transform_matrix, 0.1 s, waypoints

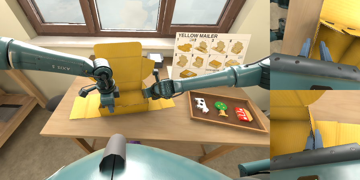R 525 -135 794, 63 20 -75, 29 -96 -1, 2. L 419 56 832, 0 0 -100, 100 3 0, 28. Base. Head -8 46. Camera 108 -11 1256, 69 -10 -72, -14 -99 0
right matrix: 0.721 0.289 0.630 0.525 0.210 -0.957 0.198 -0.135 0.660 -0.011 -0.751 0.794; gripper: 0.002
left matrix: -0.027 1.000 -0.001 0.419 1.000 0.027 0.001 0.056 0.001 -0.001 -1.000 0.832; gripper: 0.028
base: 0.000 0.000 0.000
head: -0.140 0.805

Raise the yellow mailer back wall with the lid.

right matrix: 0.730 0.285 0.621 0.525 0.208 -0.958 0.195 -0.135 0.651 -0.013 -0.759 0.788; gripper: 0.000
left matrix: 0.018 0.993 0.116 0.441 0.999 -0.013 -0.044 0.071 -0.042 0.117 -0.992 0.877; gripper: 0.026
head: -0.137 0.797
